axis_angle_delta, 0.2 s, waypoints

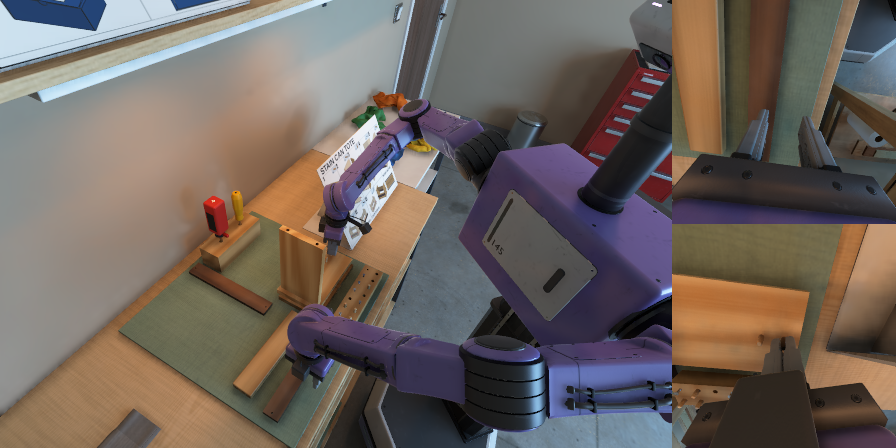R 343 -387 68, 0 0 -100, -50 -87 0, 6. L 515 -44 63, 0 0 -100, -65 76 0, 40. Base. Camera 630 267 874, -29 -65 -70, -94 32 9

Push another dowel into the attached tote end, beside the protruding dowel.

right position: 0.0 -0.1 -0.5; rotation: 0.92 0.40 -0.07 0.2; gripper: 0.0
left position: 0.1 0.0 0.0
base: 0.0 0.0 0.0
